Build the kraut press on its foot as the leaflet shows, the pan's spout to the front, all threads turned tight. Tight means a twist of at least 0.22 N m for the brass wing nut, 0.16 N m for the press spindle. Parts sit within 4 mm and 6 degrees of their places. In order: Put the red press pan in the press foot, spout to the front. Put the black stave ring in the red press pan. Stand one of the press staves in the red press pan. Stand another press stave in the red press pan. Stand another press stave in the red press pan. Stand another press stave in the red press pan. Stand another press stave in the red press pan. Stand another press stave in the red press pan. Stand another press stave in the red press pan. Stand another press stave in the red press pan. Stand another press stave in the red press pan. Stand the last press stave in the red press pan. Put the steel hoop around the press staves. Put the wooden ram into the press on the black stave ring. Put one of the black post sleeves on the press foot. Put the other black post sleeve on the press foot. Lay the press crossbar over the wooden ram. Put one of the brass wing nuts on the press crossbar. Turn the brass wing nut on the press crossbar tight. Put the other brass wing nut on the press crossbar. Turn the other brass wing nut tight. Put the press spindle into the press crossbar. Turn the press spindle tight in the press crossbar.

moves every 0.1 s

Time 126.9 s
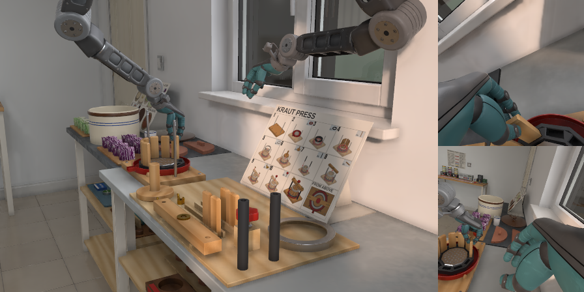C513 R525540612455589506471480593020t515529624i523564625m506564626r490540566e603490512 L458586649500600500435500424007t515466624i524444626m506443626r490458556e393483579

L500505500
L500505500
L500504500
hold
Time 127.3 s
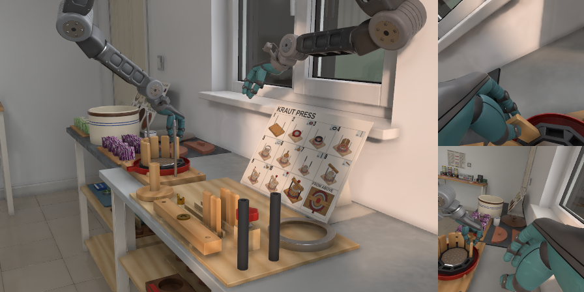C513 R525540612455589506471479593020t515529624i523564625m506564626r490540566e603490512 L458588649500600500435500424007t515466624i524444626m506443626r490458556e395484579

L500500499
L499500499
hold
hold
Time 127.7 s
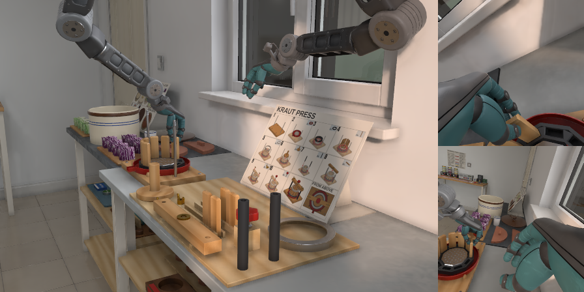C513 R525540612455589506471480593020t515529624i523564625m506564626r490540566e603490512 L458588649500600500435500424007t515466624i524444626m506443626r490458556e394484579

hold
Li498510496m500507496r500499500
Lt501489496i498507497m500505497
Lt500496499i499502499m500502499
Lt500501500i500498500m500499500r500501500
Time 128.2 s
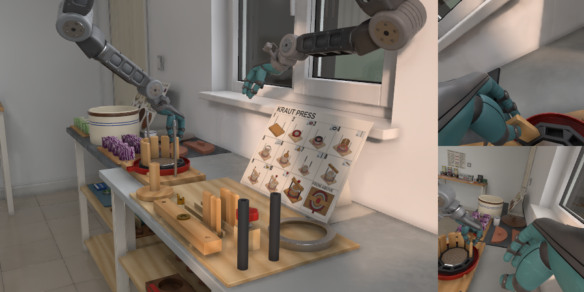C513 R525540612455589506471480593020t515529624i523564625m506564626r490540566e603490512 L458588649500600500435500424008t515467624i524444626m506443625r490457556e394484579

Lt500503500i500496500m500497500
Lt500504500i500495500m500495500
Lt500509500i500489500m500489500r500501504
L500500500t500505500i500492500m500492500r500502506
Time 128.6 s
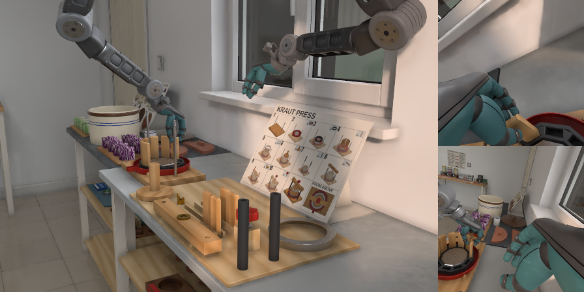C513 R525540612455589506471480593020t515529624i523564625m506564626r490540566e603490512 L458588649500600500435500424024t515474625i524435626m506435625r490459558e394484579

Lr500501507
Lr500501506
Lt500499500r500500504
L500498500
